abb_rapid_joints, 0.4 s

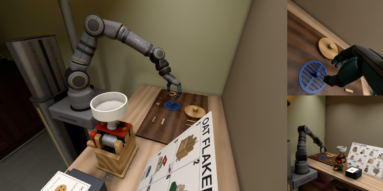R joints -53 25 -30 101 -27 35 68, 524 164 91, 0 0 -100, 93 -37 0, 32, tips 13 17 104, 17 62 105, 4 62 105. Torso joints 528. Base. Camera 602 -468 453, -31 80 -51, 94 35 -2
MoveAbsJ [-52.6,24.7,-29.7,100.8,-27.0,35.3,68.3], vmax, fine, tool0;
g_MoveTo 32.4;
Set_thumb [12.9,16.8,104.5];
Set_index [17.4,61.5,105.2];
Set_middle [3.6,62.1,105.0];
Set_torso [528.4];
Set_base [0.0,0.0,0.0];

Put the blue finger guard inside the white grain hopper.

MoveAbsJ [-52.8,28.4,-29.6,101.4,-27.1,31.4,70.9], vmax, fine, tool0;
g_MoveTo 34.4;
Set_thumb [12.8,16.0,104.6];
Set_index [17.3,62.2,105.3];
Set_middle [3.6,62.4,105.1];
Set_base [-0.1,0.0,0.0];
